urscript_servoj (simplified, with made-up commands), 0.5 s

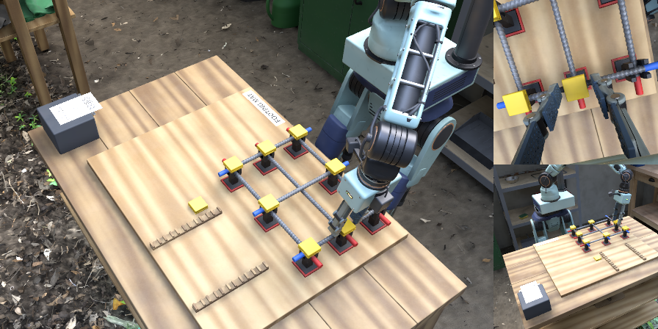R joints -49 42 -12 88 -1 58 131, 449 306 954, 0 -21 -98, -100 1 0, 48. Torso joints 407. Base. Camera 1027 765 1893, -39 -55 -73, -82 57 0
servoj([-0.8624, 0.7400, -0.2131, 1.5399, -0.0194, 1.0095, 2.2889])
rq_move(166)
set_torso([0.407])
set_base([0.000, 0.000, 0.0000])

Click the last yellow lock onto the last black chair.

servoj([-0.8158, 0.6967, -0.2217, 1.5390, -0.0229, 1.0424, 2.2312])
set_base([0.000, 0.000, -0.0001])
